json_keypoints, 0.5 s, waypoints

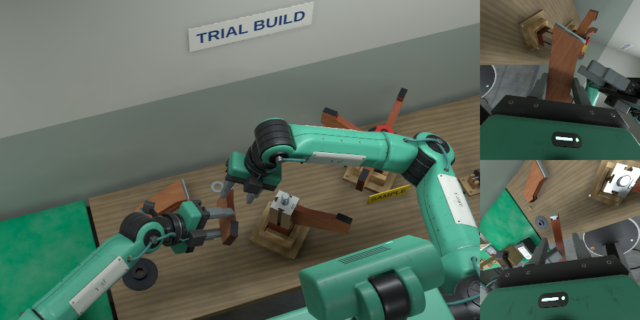R 532 47 1090, 11 32 -94, -32 -88 -34, 50. L 492 93 1058, 13 -87 -48, 22 -45 87, 49. Base. Camera -244 327 2368, 55 -20 -81, -32 -95 2
{"right": {"points": [519.5, 8.7, 1203.3, 543.4, 78.3, 1102.3, 520.9, 16.7, 1078.6]}, "left": {"points": [476.1, 197.5, 1115.8, 499.3, 77.9, 1088.4, 484.0, 108.8, 1028.4]}, "base": [0.0, 0.0, 0.000]}

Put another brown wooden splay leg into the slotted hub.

{"right": {"points": [526.7, 31.4, 1146.9, 551.5, 98.6, 1045.8, 531.5, 44.5, 1023.8]}, "left": {"points": [476.0, 197.7, 1115.9, 498.2, 80.2, 1084.5, 485.1, 106.7, 1032.7]}, "base": [0.0, -0.2, 0.000]}
